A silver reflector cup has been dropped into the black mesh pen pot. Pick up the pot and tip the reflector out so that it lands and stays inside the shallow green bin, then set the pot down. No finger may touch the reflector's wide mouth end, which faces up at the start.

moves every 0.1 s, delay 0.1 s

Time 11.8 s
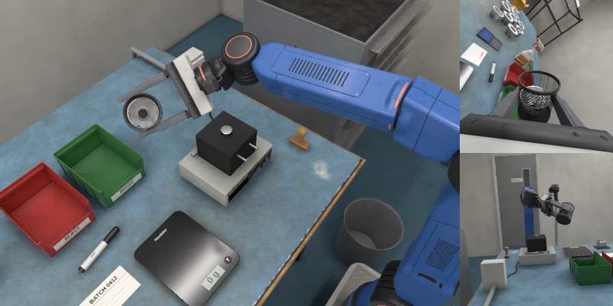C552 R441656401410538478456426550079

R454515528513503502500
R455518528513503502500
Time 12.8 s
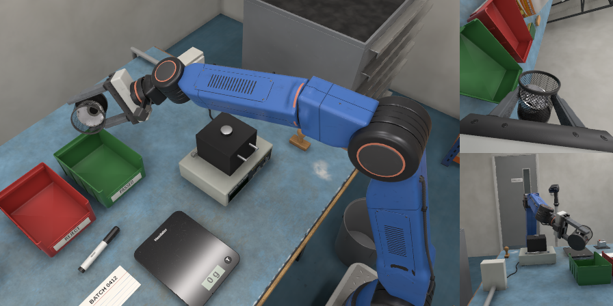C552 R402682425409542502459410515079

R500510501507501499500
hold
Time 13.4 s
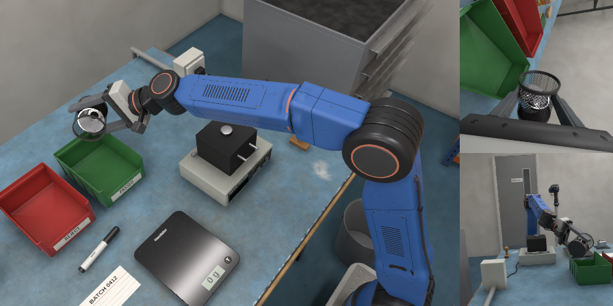C552 R402687425410542507458409508079

R503510489513495499500
R500507492515494499500
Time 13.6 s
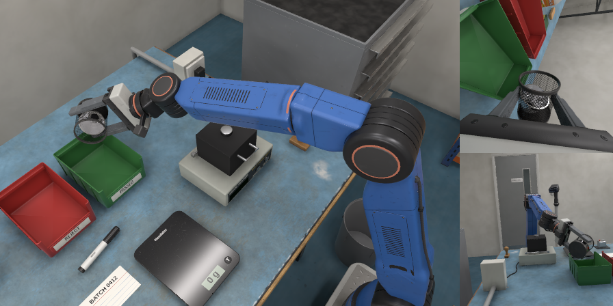C552 R402690423410542507458409500079

R498505493516493498500
R498502493517492498500
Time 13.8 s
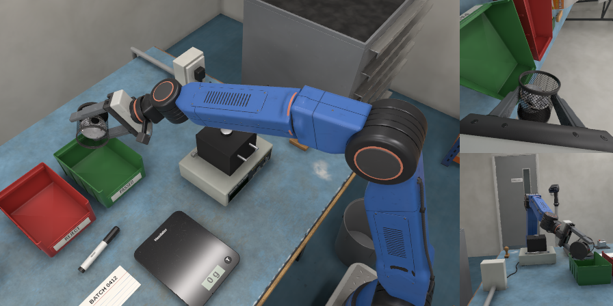C552 R402692422410542507457410488079

R499502492517492499500
R500503492516492499500
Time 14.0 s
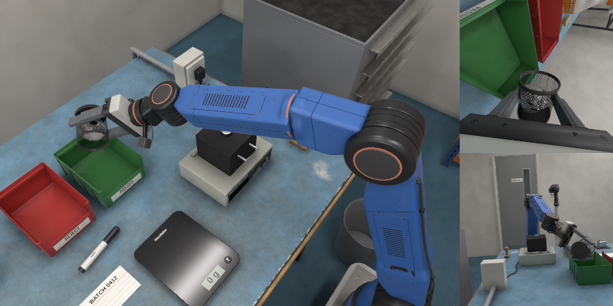C552 R402692421410543507457413475079

R500503492516492499500
R500502492516493499500
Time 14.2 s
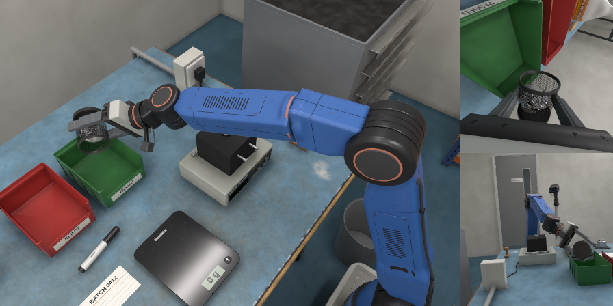C552 R402693419410542507458417463079

R500502492516493499500
R501501492516493498500
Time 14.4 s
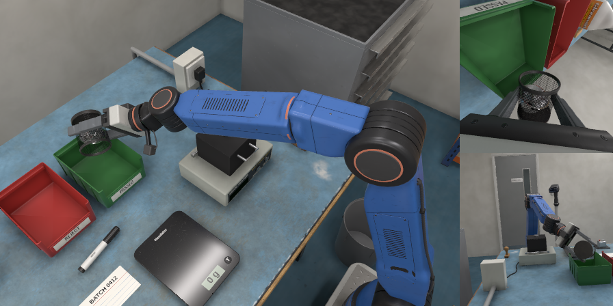C552 R401695418410542507460422452079

R501501492517492498500
R501501492516492499500
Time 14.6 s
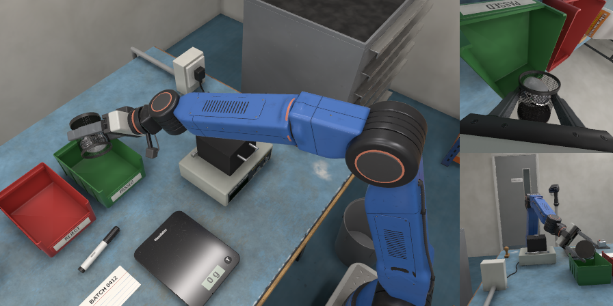C552 R402695416410542507462429441079

R501501492514493499500
R502500494511495499500
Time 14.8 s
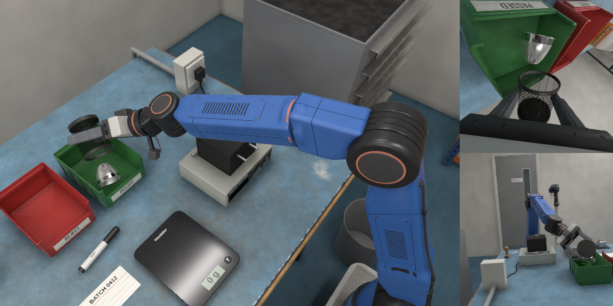C552 R402696415410542507465436432079

hold
R501498499502499500500
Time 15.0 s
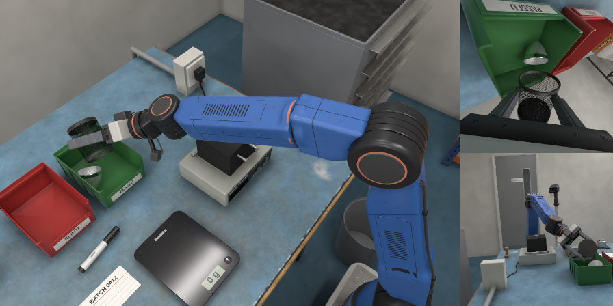C552 R402696414410542507467442426079

hold
hold
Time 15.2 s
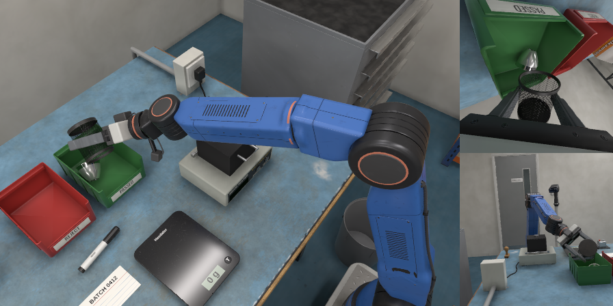C552 R402696414410542507467442426079

hold
hold
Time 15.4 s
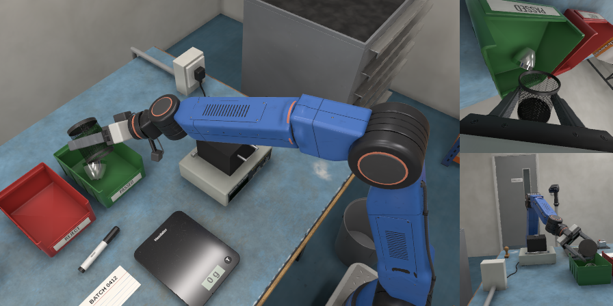C552 R402696414410542507467442426079

R501497499
R503490498497500501500
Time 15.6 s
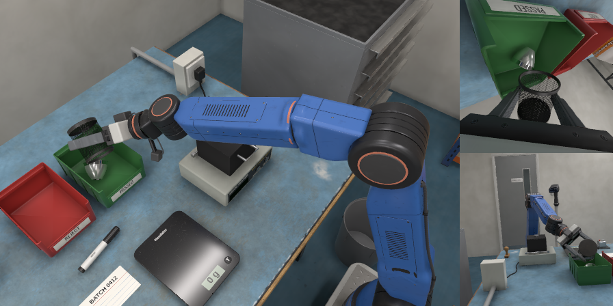C552 R402696414410542507467442426079

R507481495494501501500
R515473492490501501500
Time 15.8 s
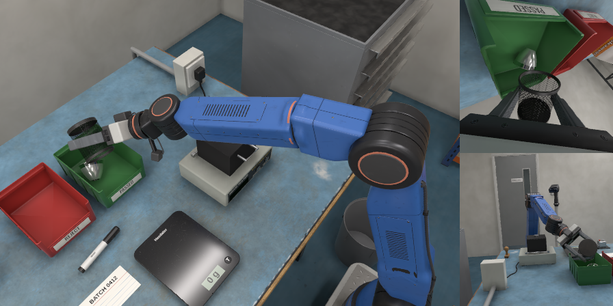C552 R402694413409542506467440427079

R522469487487501501500
R530468484484501501500
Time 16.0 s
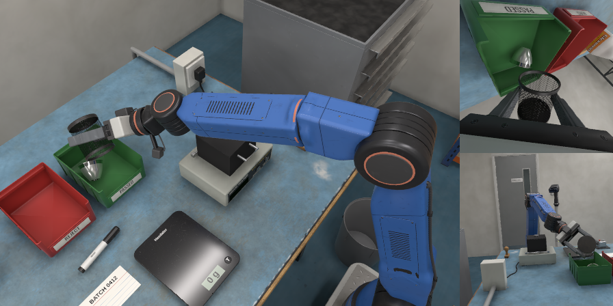C552 R406689412409542504467434432079

R534469481482502501500
R537471480480502501500
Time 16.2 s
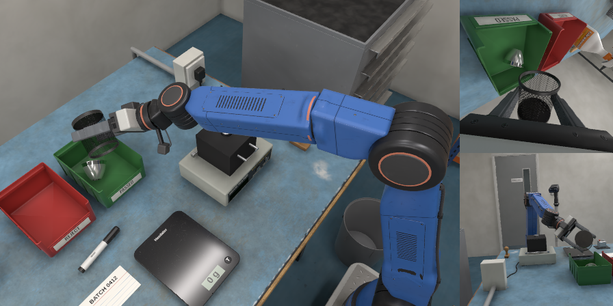C552 R412683408409541500467426441079

R538474479480501500500
R539476479480501499500
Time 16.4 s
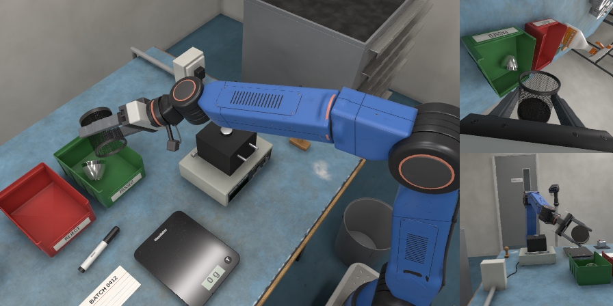C552 R419678404408540496466418453079

R540478478480501499500
R541479478480501498500
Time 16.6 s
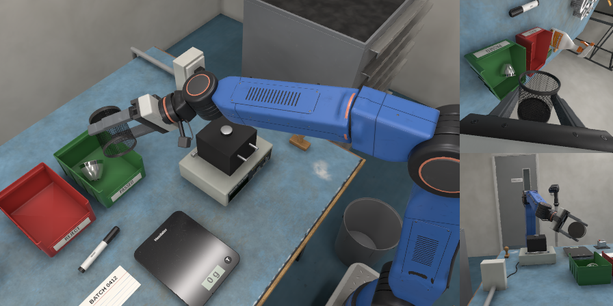C552 R427673400409540491466413465079

R541481478480500498500
R542483478480500497500
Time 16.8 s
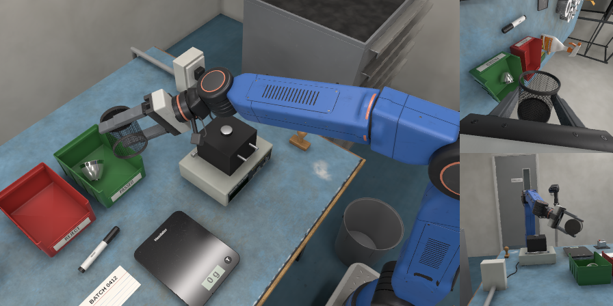C552 R435669396409539486464409478079

R542486478481501497500
R543487477481501496500
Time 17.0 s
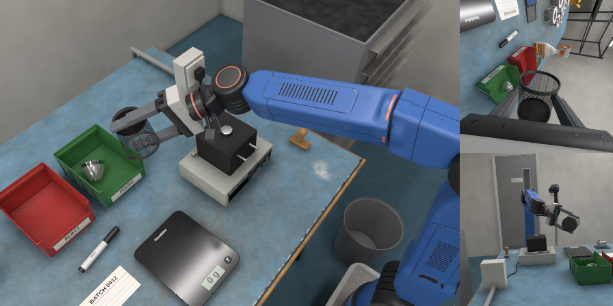C552 R444666392410538481463408491079

R543489476481501496500
R544491476480500495500
